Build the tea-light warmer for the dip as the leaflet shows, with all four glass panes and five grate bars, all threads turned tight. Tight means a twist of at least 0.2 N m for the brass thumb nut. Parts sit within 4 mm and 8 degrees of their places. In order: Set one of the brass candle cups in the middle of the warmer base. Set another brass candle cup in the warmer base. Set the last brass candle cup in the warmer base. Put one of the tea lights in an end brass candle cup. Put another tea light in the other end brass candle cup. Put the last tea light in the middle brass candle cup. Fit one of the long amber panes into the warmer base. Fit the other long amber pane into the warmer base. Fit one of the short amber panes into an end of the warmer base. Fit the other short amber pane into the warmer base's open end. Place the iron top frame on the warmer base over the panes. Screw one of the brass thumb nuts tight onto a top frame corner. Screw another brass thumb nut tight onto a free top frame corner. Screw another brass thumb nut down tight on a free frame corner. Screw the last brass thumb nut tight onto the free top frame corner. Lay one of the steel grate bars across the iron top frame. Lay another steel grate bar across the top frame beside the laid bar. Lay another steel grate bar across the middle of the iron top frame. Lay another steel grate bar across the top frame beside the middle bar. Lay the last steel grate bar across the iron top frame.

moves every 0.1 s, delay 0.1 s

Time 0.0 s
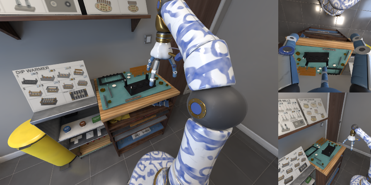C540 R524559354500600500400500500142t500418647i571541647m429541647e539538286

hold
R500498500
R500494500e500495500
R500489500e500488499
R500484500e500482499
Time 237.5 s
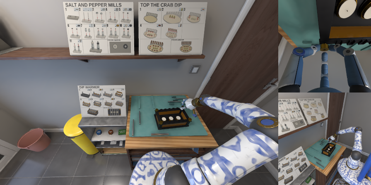C540 R600660390488584553410468530020t500479646i518511647m489506643e601569286

hold
Rt500505498i496494498
Ri495493497m501500499
R500502501i496495497
Rt500501500i499498500m501500500
Rt500499500i501500500m499500500
Rt500498501i502500501m498501501
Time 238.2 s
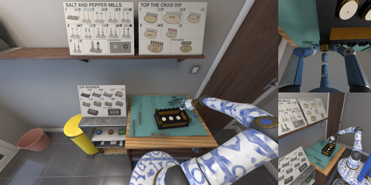C540 R600661390488584553410468530022t500479646i518512647m488507644e601569286

Rt500498500i502500500m497501501
Rt500497500i502501500m496502501
Rt500494500i505503500m493504501
Rm492505501
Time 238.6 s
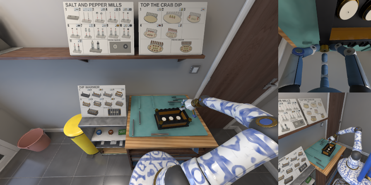C540 R600661390488584553410468530027t500476647i520512647m485508645e601569286

Rt500497500i503501499
Rm496503501
R500500500499500500500
R500499500494500499500m498501501
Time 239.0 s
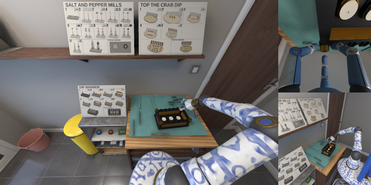C540 R600661390488584553410468530038t500472647i524514647m478513646e601569286

R499498500490500498500
R499498501486500497500m499500500
R499499501484500496500
R499499501483500496500
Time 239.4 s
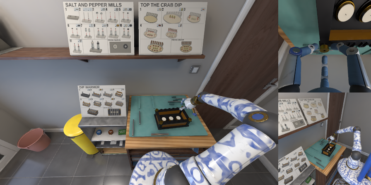C540 R600661390490590542410474534040t500472647i524514646m476514647e598568291

R499500501483500496500
R500501501482500496500
R500501501482500495500
R499501501484500496500
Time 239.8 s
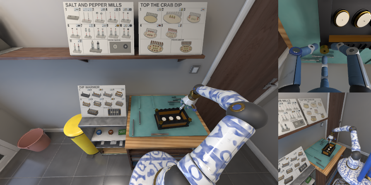C540 R600661389495598519409488539040t500472647i524514646m476514647e592570303

R499501500487500496500
R500501500492500498500
hold
hold
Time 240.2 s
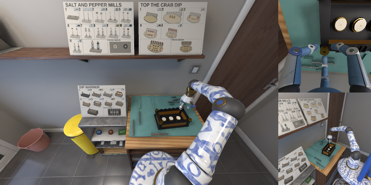C540 R600661389499600500408499540040t500472647i524514646m476514647e588574313

hold
R502502510500500499500
R505503519
R507503519
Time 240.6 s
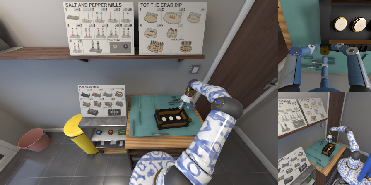C540 R601662390500600500408500540040t500472647i524514646m476514647e588575314

R509501514
R512500508
R515500505i496496499
R516500500i496494499
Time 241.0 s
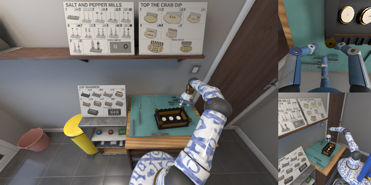C540 R604662397500600499408500540043t500472647i527519647m476514647e587582320

R515500494i495492499
R512500488500499499500i498489499
R509500484i500485499
R504501482i504481499
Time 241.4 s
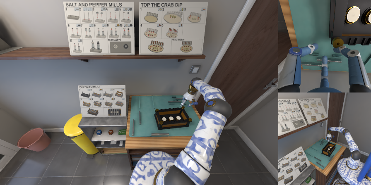C540 R609662396500600500409500540042t500472647i518527646m476514647e589583319

R499501481i512481501
R491503485i519487504
R485503493i518498505e501492493
R485500501i506505502
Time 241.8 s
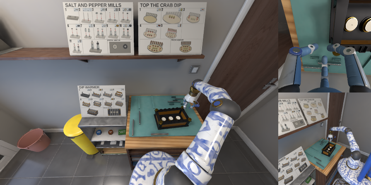C540 R608662390500600500408500540035t500472647i520506644m476514647e589578314

R488499505i500508501
R491499510i499505501
R494500514i497506500
R500500515i494506500
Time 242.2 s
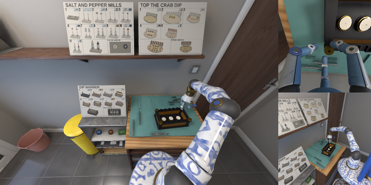C540 R603662391501600499408501539042t500472647i530509647m476514647e588577315

R506500514i490505499
R512500510i489502498
R514501505i490498498
R515500499i493496498
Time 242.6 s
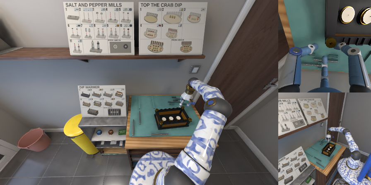C540 R604662397500600499408500539042t500472647i526519647m476514647e587582320

R513500493i495496499
R511500489i498495499
R507500485i502492500
R501501484i508491501
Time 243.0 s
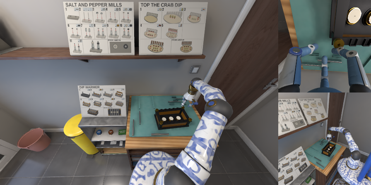C540 R609662395500600500408500540038t500472647i512523644m476514647e589583318

R495501485i514493504
R489502488i518497506
R485503493i520502507
R484503500i520506506
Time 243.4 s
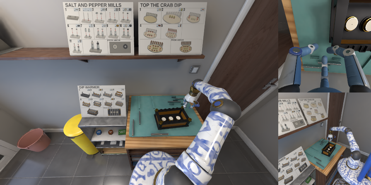C540 R608662390500600500408500540031t500472647i513507642m476514647e590578314

R486500506i515506503
R490499510
R495500512i501504500
R500500514i493502499
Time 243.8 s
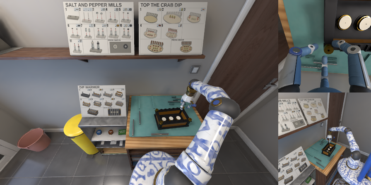C540 R603662392500600499408501539045t500472647i534512648m476514647e588577315

R505500513i491501499
R511500509i489498499
R514501504i490496498
R516500499i490493498
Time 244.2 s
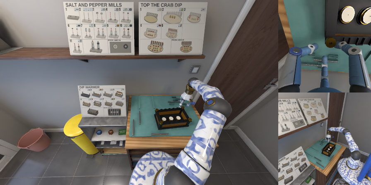C540 R604662397500600499408500539045t500472647i530519648m476514647e587582320

R515500494i492491497
R512500488i496489498
R508501484i500486498
R502501483i507488501
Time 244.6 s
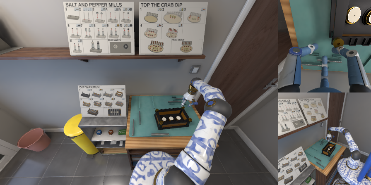C540 R609662395500600500408500540037t500472647i513520644m476514647e588583318

R495502485i513493503e506489486
R489502489i514499504
R486501493i514504505
R485500500i511504504
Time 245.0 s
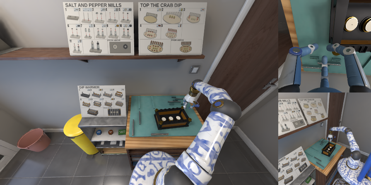C540 R607663390500600500408501540034t500472647i519506644m476514647e590578314

R487500506i507503502
R491500510i504503501
R495500513i501503500
R501500514i498503500
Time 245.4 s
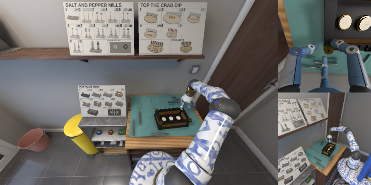C540 R602663392500600499408501539043t500472647i532509648m476514647e588578315

R506500513i495501499
R511500509i492500499
R514501504i487498498
R516500499i485496497
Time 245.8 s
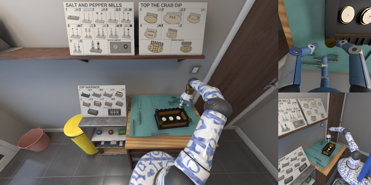C540 R604663397500600499408500539048t500472647i535518649m476514647e587582320

R516500494i486491496
R513500488i490488496
R508500485i496487498
R503500483i502486499
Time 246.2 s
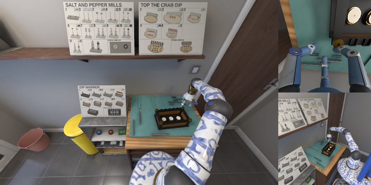C540 R608663395500600500408500540040t500472647i516523645m476514647e589583318

R496501485i509491502
R490501489i510498503
R487501493i512501504
R485501499i512506505
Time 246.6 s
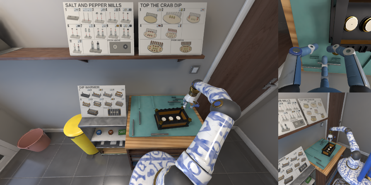C540 R608662390500600500408501540032t500472647i515505642m476514647e590578314

R486500506i510505504
R490500511i506508503
R494500514i502509502
R501500514i497507500
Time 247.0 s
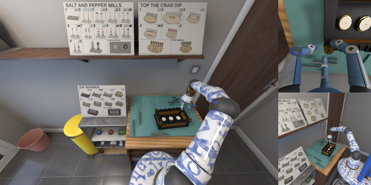C540 R602663392500600499408501539043t500472647i532509648m476514647e588577315

R506501512i496502499
R511500509i494500498
R514500505i492498498
R516500499i490495498
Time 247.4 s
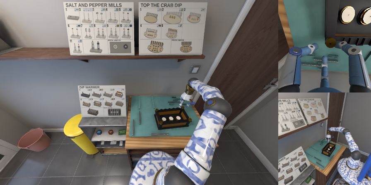C540 R604663397500600499408500539046t500472647i532520649m476514647e587582320

R515500493i491492497
R512500488i494488498
R508500485i498486498
R502500483i504485500
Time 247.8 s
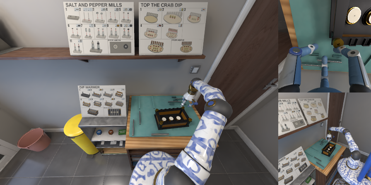C540 R609663395500600500408500540041t500472647i516524645m476514647e589583318

R496501484i510489502e506489486
R489502489i512497503
R485502493i513501504
R478500497i510504503
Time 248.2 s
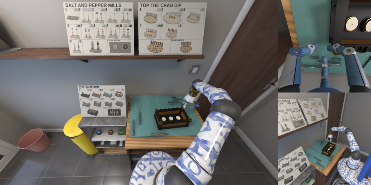C540 R608663390500600500408501540034t500472647i519506644m476514647e590578314

R475499499i508503503
R483499500i502505501
Ri497505500
hold
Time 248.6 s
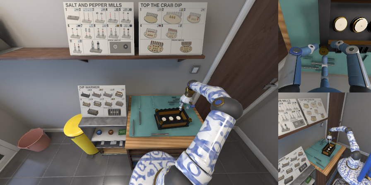C540 R599663389501600500408501539041t500472647i529510647m476514647e588575313

Ri497502500
R500500501
R504500509i499500500
R509500517500500501500
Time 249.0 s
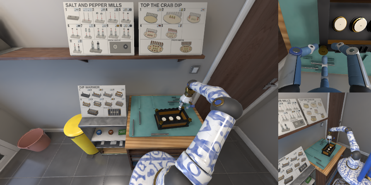C540 R599663389500600499408501539040t500472647i525514647m476514647e588575313

R510500517
R510500513
R512500508i498498499
R514501505
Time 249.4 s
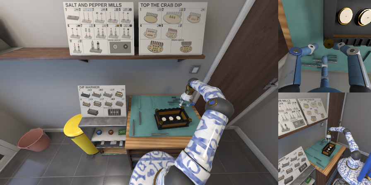C540 R603663396499600499408499539043t500472647i527517648m476514647e587581319

R516500500i496494498
R515500493i496492498
R512500488i497489498
R509500484i500485499
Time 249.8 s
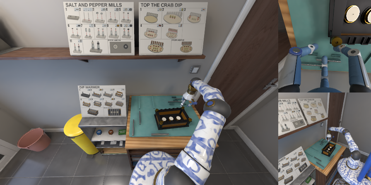C540 R608663396499600500408499540041t500472647i519524646m476514647e589583318

R503501482i507486501
R495502484i513491503
R489502490i513498504
R486500495i508503503
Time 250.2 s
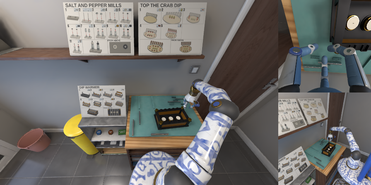C540 R608663390499600500408500540036t500472647i521507645m476514647e590578314

R486500500
R487499505i502504501
R491499510i500503500
R495500513i498504500
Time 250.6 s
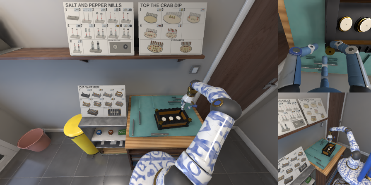C540 R603663390500600499408500539041t500472647i529508647m476514647e589577314

R501500514i496503499
R506500514i493502499
R511500510i490501498
R514501505i488499498
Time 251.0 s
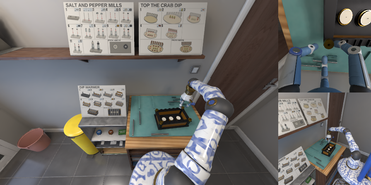C540 R603663396499600499408500539045t500472647i533517648m476514647e587581319

R516500499i488496497
R515500494i490494497
R512500489i493493498
R508500485i499491499e509493487
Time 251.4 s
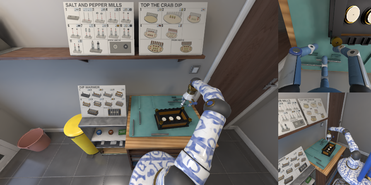C540 R608663396499600500408499540040t500472647i518523645m476514647e588584319

R501501484i505493501
R496501485i510495503
R490502488i514498505
R486502493i516501506
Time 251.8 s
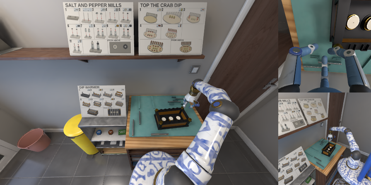C540 R609662391500600500408500540031t500472647i510511641m476514647e590580315

R484502499i519504506
R484502505i519509507
R486502510i519514507
R492501514i511514504
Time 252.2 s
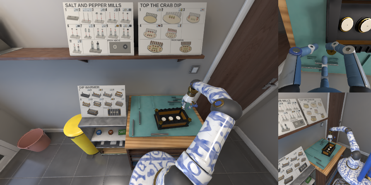C540 R604663390500600499408500539038t500472647i525503645m476514647e589577314

R501500514i501508501
R506500512i493501499
R510500509i490498498
R513500505i488495497
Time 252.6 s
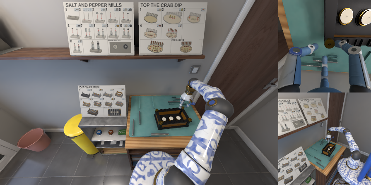C540 R603663396499600499408500539047t500472647i535518649m476514647e587582319

R515500499i490493497
R515500493i491491497
R513500488i492490497
R510500485i493485497
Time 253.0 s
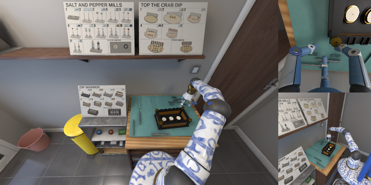C540 R607663396499600500408499540045t500472647i524526647m476514647e589584319

R504501483i501484499
R499501483i508482501
R494502485i514483503
R487503492i516494505
